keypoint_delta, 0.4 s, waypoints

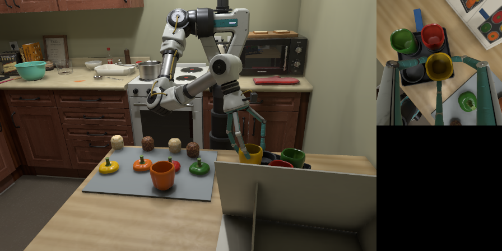R 185 450 786, 27 91 -32, -96 22 -20, 72, tips 0 -41 199, 36 21 199, -38 22 200. Base. Camera 544, -2 40 91, 100 4 0

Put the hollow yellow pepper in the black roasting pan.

R500529500486502496513496502t500505499i494496499m507496499 B500500500
